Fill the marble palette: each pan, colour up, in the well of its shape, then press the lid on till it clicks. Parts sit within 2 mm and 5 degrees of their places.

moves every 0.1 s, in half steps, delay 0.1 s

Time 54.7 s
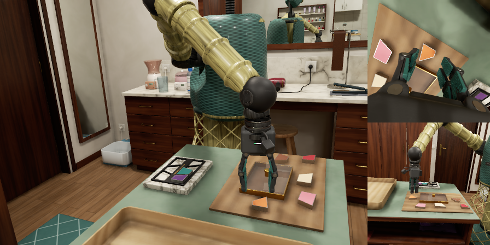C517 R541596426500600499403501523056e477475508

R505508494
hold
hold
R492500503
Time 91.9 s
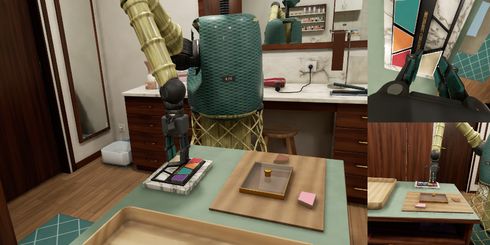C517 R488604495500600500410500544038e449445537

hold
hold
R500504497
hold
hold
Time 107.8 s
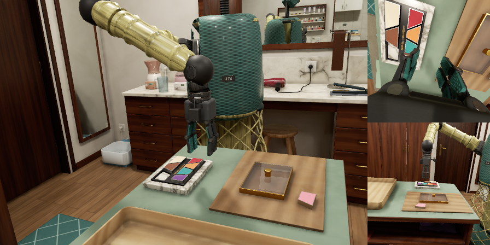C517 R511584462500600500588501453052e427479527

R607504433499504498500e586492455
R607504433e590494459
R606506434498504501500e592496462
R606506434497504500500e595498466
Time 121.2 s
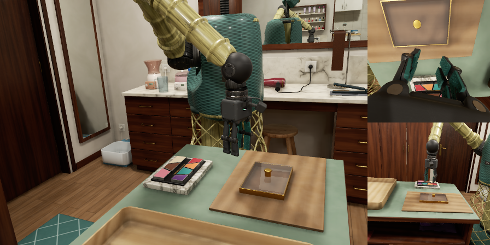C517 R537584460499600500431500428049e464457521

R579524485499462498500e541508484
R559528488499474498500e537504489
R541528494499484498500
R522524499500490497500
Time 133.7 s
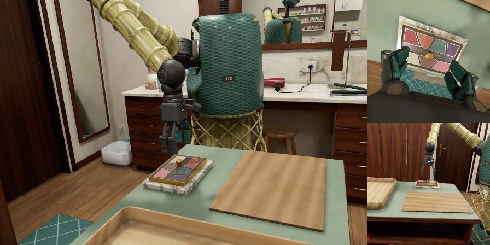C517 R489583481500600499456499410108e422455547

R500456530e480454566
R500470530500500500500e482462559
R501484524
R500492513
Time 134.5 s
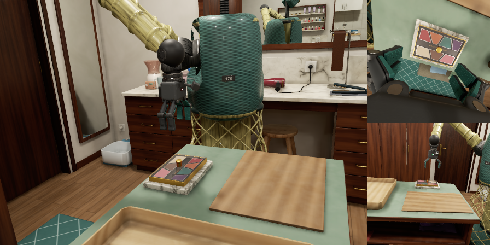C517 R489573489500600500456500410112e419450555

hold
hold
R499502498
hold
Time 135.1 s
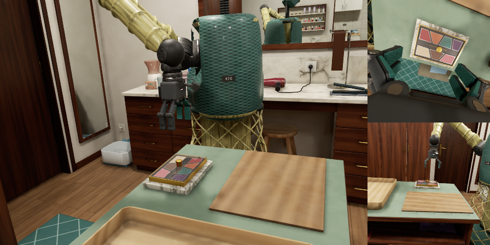C517 R489573490500600500456500410112e419450555

done
